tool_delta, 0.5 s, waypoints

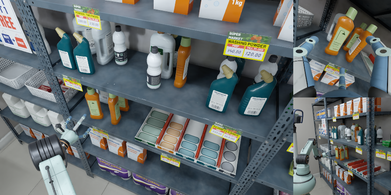R -378 937 784, 35 0 94, 94 2 -35, 130, tips 0 -73 147, 63 37 147, -63 36 147. Base. Camera 1071, 0 69 72, 100 0 0

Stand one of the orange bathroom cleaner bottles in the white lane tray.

R500505661498500501501t500500500i500500500m500500500 B500500500
